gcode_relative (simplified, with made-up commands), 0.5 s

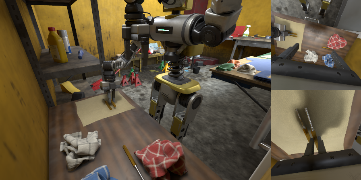R 369 -138 851, 12 23 -97, -99 3 -12, 13. L 330 89 1145, 0 0 -100, 0 100 0, 110. Base. Camera 590 516 1269, -46 -76 -46, -85 52 -2

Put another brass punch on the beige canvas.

T1 G91 G1 X0.4 Y-0.3 Z-4.8 A0.0 B0.0 C0.0 S0.2
